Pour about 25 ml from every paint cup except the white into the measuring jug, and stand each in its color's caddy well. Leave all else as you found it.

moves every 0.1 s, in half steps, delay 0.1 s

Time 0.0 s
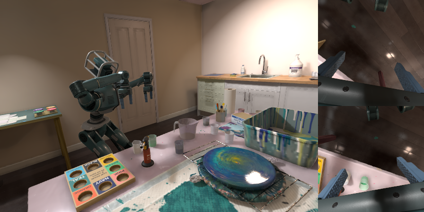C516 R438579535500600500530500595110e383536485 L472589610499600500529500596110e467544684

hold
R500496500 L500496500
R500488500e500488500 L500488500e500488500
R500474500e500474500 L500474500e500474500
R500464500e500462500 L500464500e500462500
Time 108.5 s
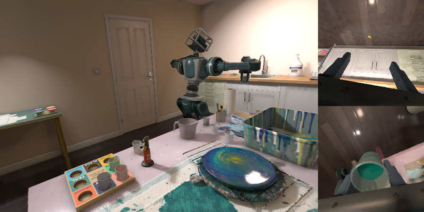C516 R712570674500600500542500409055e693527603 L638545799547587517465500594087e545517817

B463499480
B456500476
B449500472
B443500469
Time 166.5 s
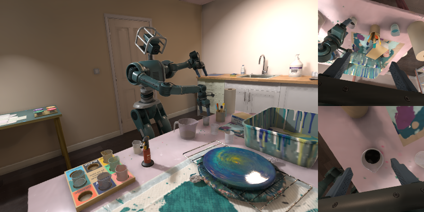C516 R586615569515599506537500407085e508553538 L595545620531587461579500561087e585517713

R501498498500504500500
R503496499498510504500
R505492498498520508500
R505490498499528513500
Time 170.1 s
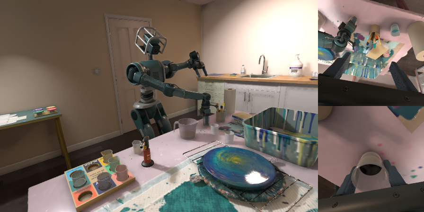C516 R587634569500600500501500400055e516558556 L595545620531587461579500561087e585517713

R500500500500500500493
hold
hold
R500492500
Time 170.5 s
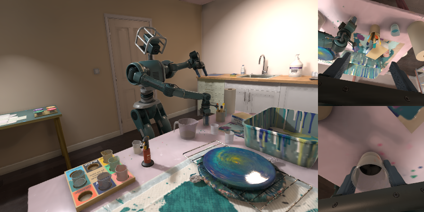C516 R587634569500600500501500400055e516558556 L595545620531587461579500561087e585517713

R500482500
R497466496
R493450492
R486432482
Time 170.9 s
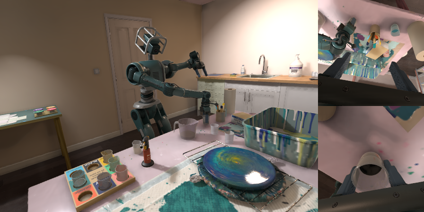C516 R586627568500600500501500400055e515556551 L595545620530587461579500561087e585517713

R480420473
R469414459
R459414450500498500500
R449426439
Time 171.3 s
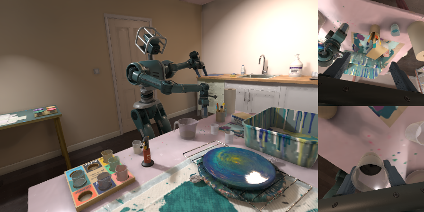C516 R580609560501600500502500400055e509549536 L595545620530587461579500561087e585517713

R443440429501498503500
R436458419501498503500
R433472413
R430484410
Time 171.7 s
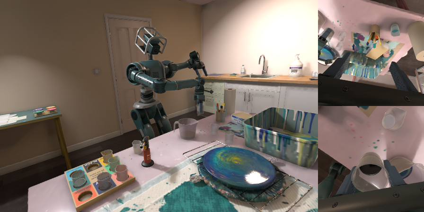C516 R566599544501600500503500400055e495545521 L595545620530587460579500561087e585517713

R431490412499498502500
R440494425
R452496442500498500500
R468498461
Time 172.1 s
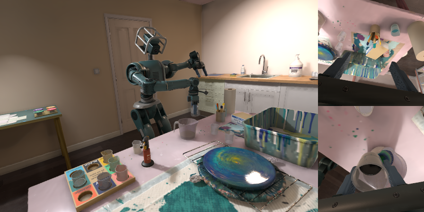C516 R553597528500600500504500400055e480543512 L595545620530587461579500561087e585517713

R482498476
R493498490
hold
hold
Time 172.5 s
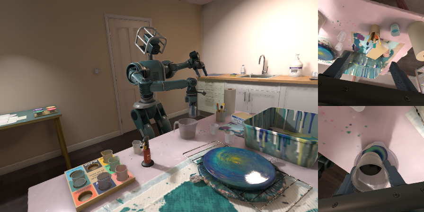C516 R551597525500600500504500400055e477543511 L595545620530587461579500561087e585517713

hold
R499500502503500495500
R500500504507500486500
R503500508513500473500
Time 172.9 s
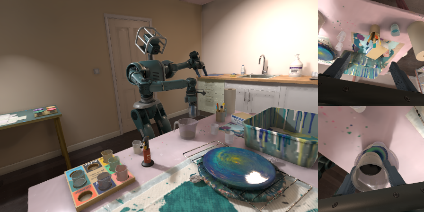C516 R551597525505600502505502400055e475543510 L595545620530587461579500561087e585517713

R507500510516500461500
R507500508519500456500
R507500508520500452500
R505500509522500453500
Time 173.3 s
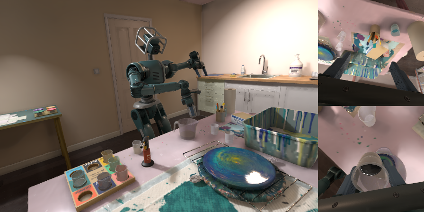C516 R552597527536592515507513401055e459548508 L595545620530587461579500561087e585517713

R503500508520500452500
R504500506520500452500
R503500504520500452500
R503500499519500454500
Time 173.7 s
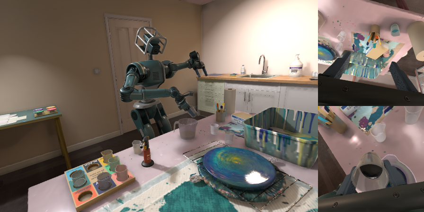C516 R553598528565571527514524404055e443553509 L595545620530587461579500561087e585517713

R503500499519500456500
R501502498519502460500
R499502497516502466500
R499498497512500470500
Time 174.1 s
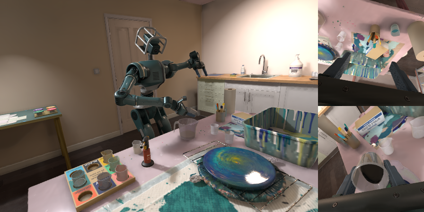C516 R553598528582545535522531408055e434560514 L595545620530587461579500561087e585517713

R498494499510500474500
R498492499508500479500
R498492499503500488500
R500494500503500495500
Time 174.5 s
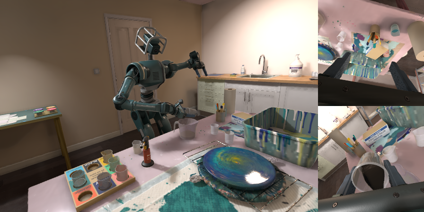C516 R553597528588531537526533409055e431567518 L595545620530587461579500561087e585517713

R500498500501500498500
hold
hold
hold
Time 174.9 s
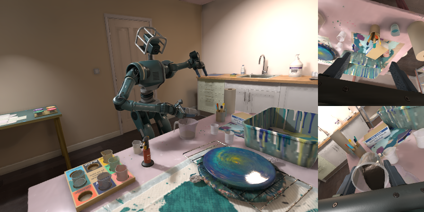C516 R553596528588530537527533409055e431568519 L595545620531587461579500561087e585517713

hold
hold
hold
R499494502503500495500
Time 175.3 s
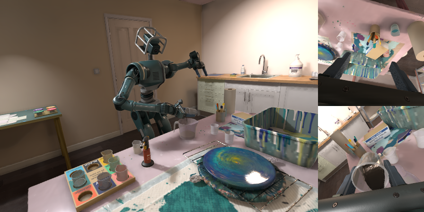C516 R553596528588530537527533409055e431568519 L595545620531587461579500561087e585517713

R497486501503500488500
R496482500507500481500
R496478498511500476500
R496482498509500480500
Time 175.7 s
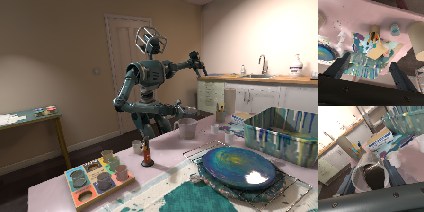C516 R552593528591517538531534411055e429574523 L595545620530587461579500561087e585517713

R496486498505500485500
R498492499504500491500
hold
hold
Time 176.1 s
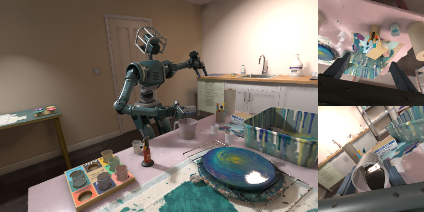C516 R551591528592509539534534412055e429577527 L595545620530587461579500561087e585517713

hold
hold
hold
R502508501496500509500
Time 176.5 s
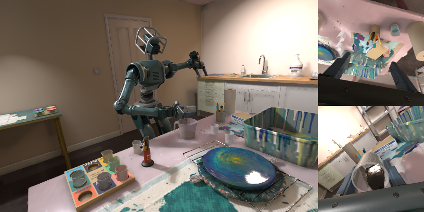C516 R551591528592509539534534412055e429577527 L595545620531587461579500561087e585517713

R504518502491500520500
R507530503484500534500
R508538506481500546500
R505524503479500550500
